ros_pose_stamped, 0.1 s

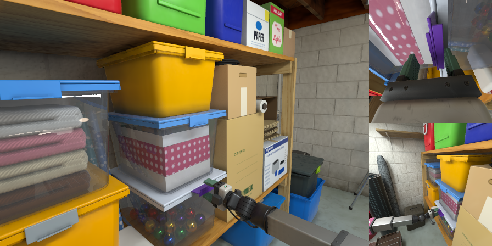R 951 -108 323, 99 3 10, 10 1 -99, 57. Camera 427 523 749, 71 -69 -16, -70 -71 -4
pose: {position: {x: 0.9508, y: -0.1077, z: 0.3228}, orientation: {x: -0.480, y: 0.469, z: -0.517, w: 0.532}}
gripper: {position: 0.0573}

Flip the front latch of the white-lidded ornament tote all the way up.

pose: {position: {x: 0.9503, y: -0.1084, z: 0.3277}, orientation: {x: -0.478, y: 0.468, z: -0.517, w: 0.533}}
gripper: {position: 0.0571}
